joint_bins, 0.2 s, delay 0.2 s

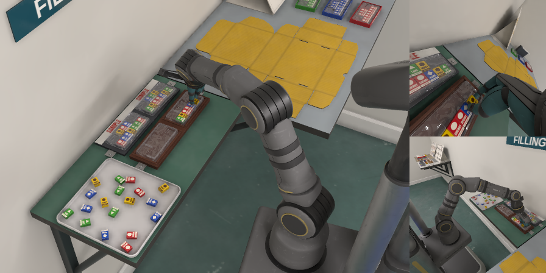R joints 17 24 -22 92 -21 48 75, 435 -334 833, 12 9 -99, -11 -99 -10, 5, tips 12 27 105, 13 53 105, 6 37 55. Torso joints 374. Base. Camera 72 717 1829, 21 -66 -72, -95 -31 1

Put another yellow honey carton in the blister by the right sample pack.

128 128 128 128 128 128 128 32 128 126 128 128 130 128 128 128 128 128 128 128 128
